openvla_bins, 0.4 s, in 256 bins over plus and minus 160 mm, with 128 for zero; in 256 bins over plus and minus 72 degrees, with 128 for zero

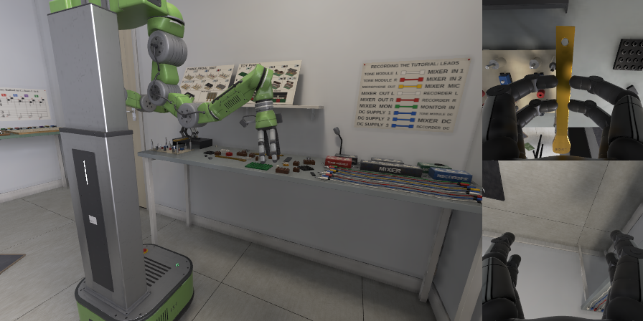R 102 -18 760, 16 98 15, 23 -18 95, 126, tips 18 -74 147, 18 74 147, -18 74 147, -18 -74 147. L -356 -150 1538, -2 97 25, 88 13 -45, 13, tips 19 15 129, 18 -14 130, -18 -14 130, -18 15 130. Base. Camera 1107, 2 -97 -24

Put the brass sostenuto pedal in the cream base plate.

128 128 128 128 128 128 255 128 128 128 128 128 128 128 128 128 128 128 128 56 129 139 128 126 127 0 128 128 128 128 128 128 128 128 128 128 128 128 128 128 128
